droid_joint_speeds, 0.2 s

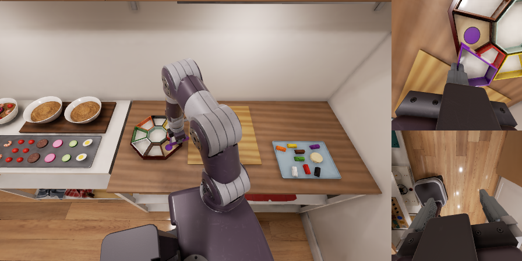R joints 39 27 11 98 0 44 -39, 380 -445 253, 0 0 -100, 0 -100 0, 94. L joints 107 28 42 94 2 16 82, -38 523 92, 1 1 -100, -18 98 1, 2. Torso joints 761. Base. Head 78 56. Camera -45 70 844, 12 55 -83, 98 -21 0

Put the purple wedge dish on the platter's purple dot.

[0.00, 0.00, 0.00, 0.00, 0.00, 0.00, 0.00, 0.00, 0.40, 0.09, 0.01, -0.06, -0.05, -0.06, 0.88, 1.00, 0.000, 0.000, 0.000, 0.00, 0.00, 0.00]
